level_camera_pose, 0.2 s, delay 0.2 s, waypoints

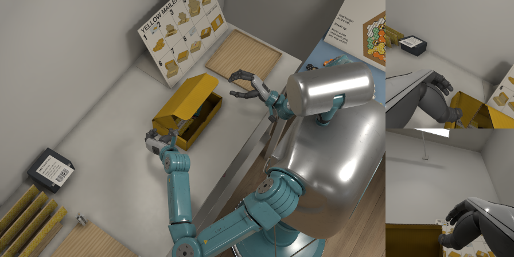R 165 1364 901, -96 26 11, -15 -78 60, 34, tips 15 23 124, 21 72 125, 4 72 125. L -90 1409 734, 23 50 83, 94 -33 -6, 44, tips 15 -17 124, 21 -77 125, 4 -76 125. Base. Camera 2365, 1 88 47, 100 -1 0
R541841475404526511485422560034t500500500i500500500m500500500 L477852433523550583594467494044t500500500i500500500m500500500 B500500500

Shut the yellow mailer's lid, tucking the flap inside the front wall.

R532841458402521501480405523041t500496500i500503500m500503500 L470851448564535568569435468057t500508500i500492500m500492500
